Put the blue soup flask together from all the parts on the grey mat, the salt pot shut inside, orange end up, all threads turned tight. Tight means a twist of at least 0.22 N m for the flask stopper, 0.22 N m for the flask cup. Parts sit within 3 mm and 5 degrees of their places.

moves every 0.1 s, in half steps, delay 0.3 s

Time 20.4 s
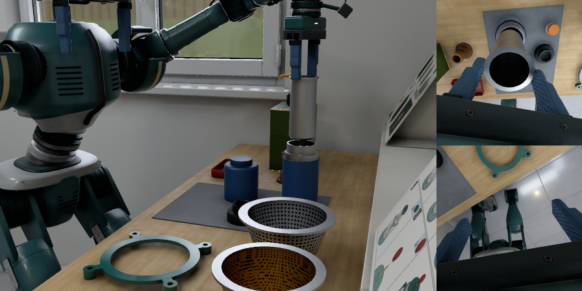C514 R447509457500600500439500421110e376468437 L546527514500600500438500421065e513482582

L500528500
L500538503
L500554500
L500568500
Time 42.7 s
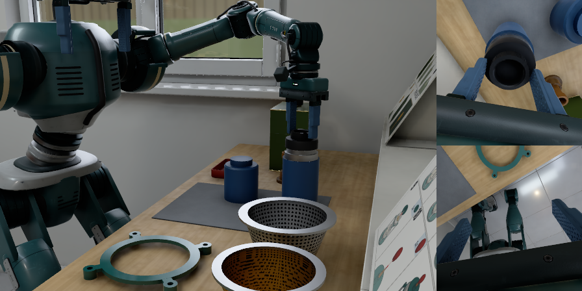C514 R447509457500600500439500421110e376468437 L545559513500600499446501584060e518493583

L500500500498440501500
L500500500500468500500
hold
L500500500
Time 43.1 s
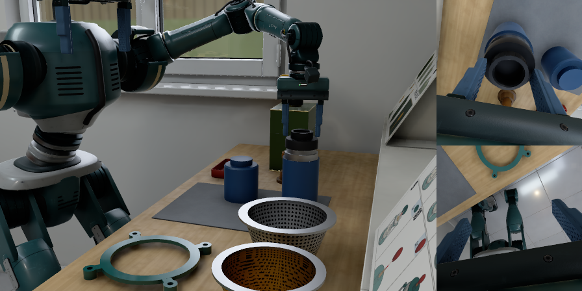C514 R447509457500600500439500421110e376468437 L545559513500600500401500514060e517490582

hold
L500500500500500500460
L502504499500500500460
L503508500500504500460
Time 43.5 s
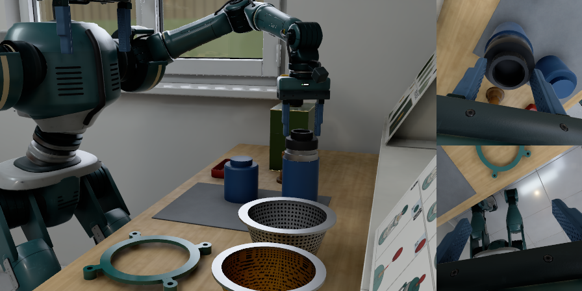C514 R447509457500600500439500421110e376468437 L545559513500600500400500500060e516489582

L500512503501516502490
L498518504502534503490
L498520504502564503490
L499520506502590503500
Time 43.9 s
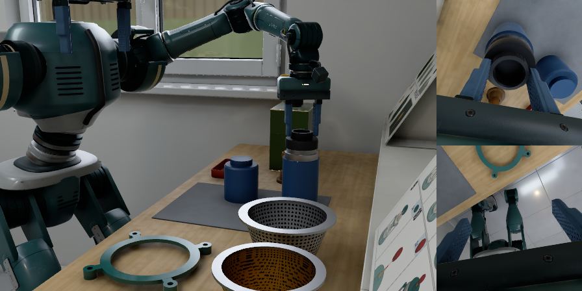C514 R447508457500600500439500421110e376468437 L545559513500600500400500502049e516489582

L499520506502600503500
L499520506502602503500e506516501
L501520504501602502500e506514498
L501520504501604502500
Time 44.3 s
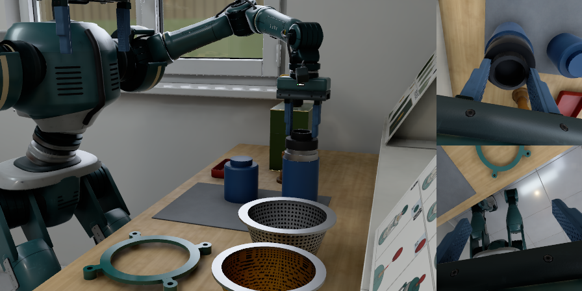C514 R447509457500600500439500421110e376468437 L545559513500600500415500553049e517492582

L501520504501604502500
L501520504501602502500
L501520504501602502500
L501520504501602502500
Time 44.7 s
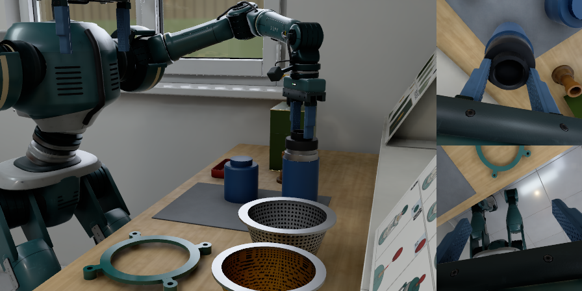C514 R447509457500600500439500421110e376468437 L545559513499600500476500597049e518494583

L501520504501602502500
L501520504501602502500e503510500
L501520504501602502500
L500520503501602502500
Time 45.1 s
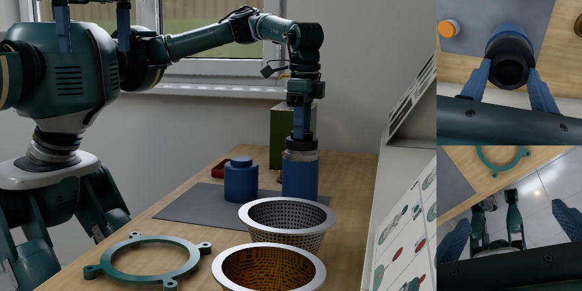C514 R447509457500600500439500421110e376468437 L545560514499600500550500586049e519497584

L500520503500602503500
L500520503500604503500
L500520503500602503500
L500520503500602503500
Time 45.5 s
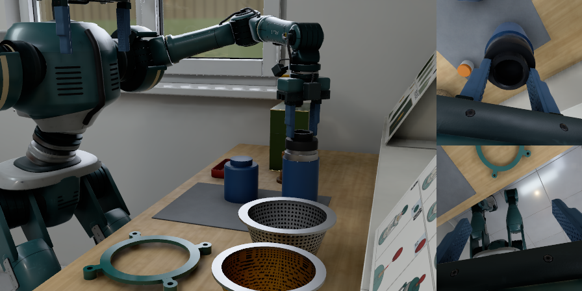C514 R447509457500600500439500421110e376468437 L545560514499600501596500527049e520499584

L498520504501602502500e502510503
L498520504501602502500e501506502
L500520503501602502500
L500520503501604502500
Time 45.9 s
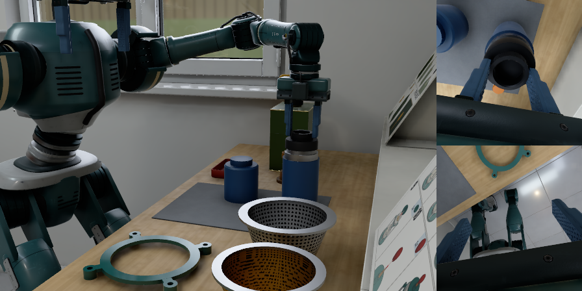C514 R447508457500600500439500421110e376468437 L545560513499600500588501452049e520502584

L498520504501602502500
L498520504501602502500
L498522504500604503500
L499522506500602503500
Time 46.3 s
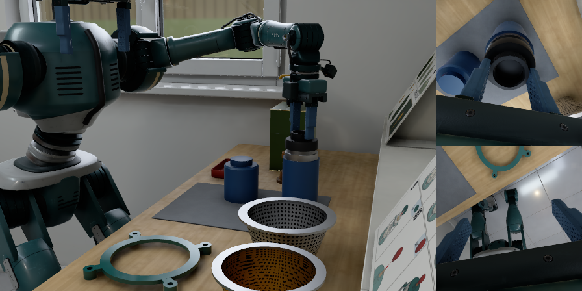C514 R447509457500600500439500421110e376468437 L545560513499600500530501404049e521503584

L499522506501604502500e503510500
L498520504501598502500e501506502
L500516503501574502500
L500514503501550502500
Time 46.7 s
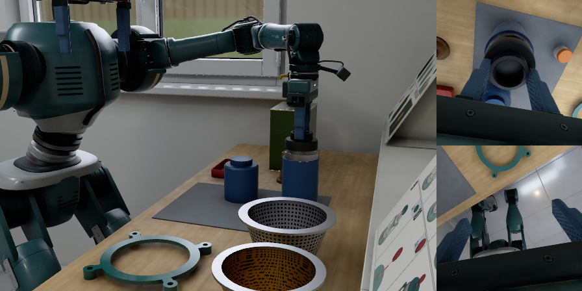C514 R447508457500600500439500421110e376468437 L545560513500600500454500411049e521505585

L500512503501526502500
hold
hold
L501508504501502502511
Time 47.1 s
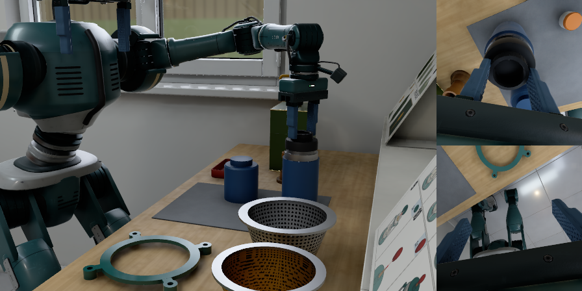C514 R447509457500600500439500421110e376468437 L545560513500600500419500442049e521505585

L500504503501498502500
L500500500500484500500
L499496498499466498500
L499498498499436498500
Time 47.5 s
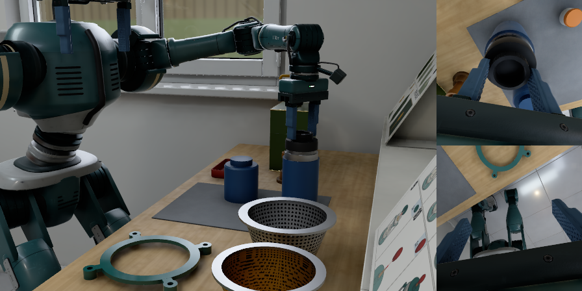C514 R447509457500600500439500421110e376468437 L545561514499600501417500445057e521505585

L500500500497408500500
L500500500498398501500e498490501
L500500500500394500500
L500500497500394500500
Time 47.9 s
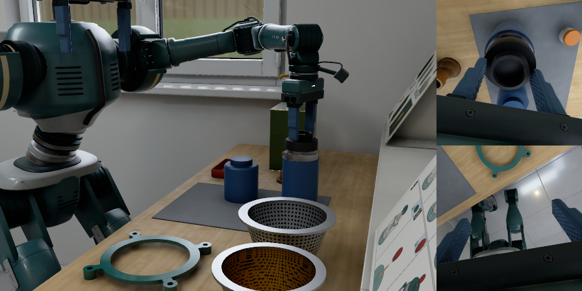C514 R447508457500600500439500421110e376468437 L545560513500600500443500418060e521505585

L500500500500392500500
L500500500500396500500
L500500500498396501500e497488500
L500500500498394501500
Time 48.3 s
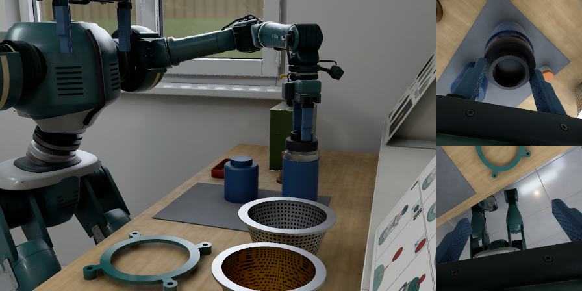C514 R447509457500600500439500421110e376468437 L545560513500600500510500401060e521503585

L500500500500394500500
L500500500501394502500
L500500500500398500500
L500502500500416500500e497490500
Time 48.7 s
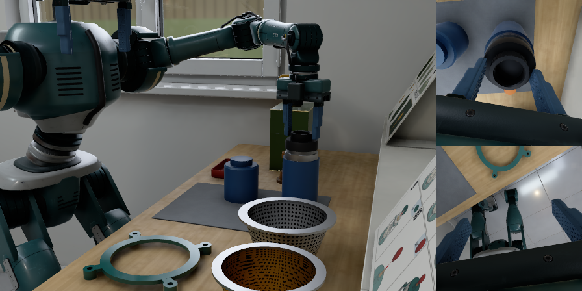C514 R447509457500600500439500421110e376469437 L545560513500600499579500439060e520501585

L500502500500438500500
L500500500500468500500
L500500500
hold
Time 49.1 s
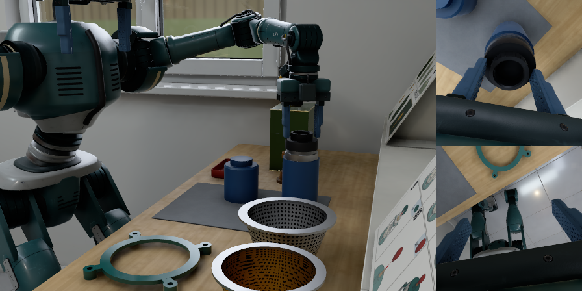C514 R447509457500600500439500421110e376469438 L545560513500600500599500514060e520500585

L500500500500500500500
hold
L500500500500500500460
L500502500500500500460
L500506500500504500460
L497518502502518503460
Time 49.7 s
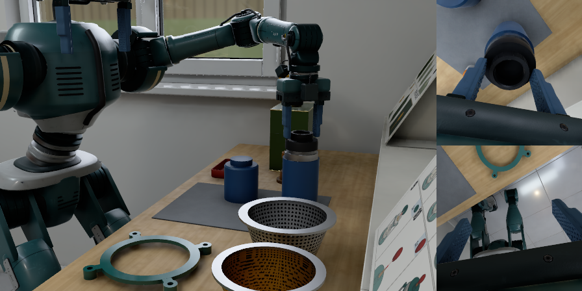C514 R447509457500600500439500421110e376469438 L545560513500600500597500523060e520499584

L496528505505534504490
L496530505505564504490
L496530505504590505490
L496530505502602506500
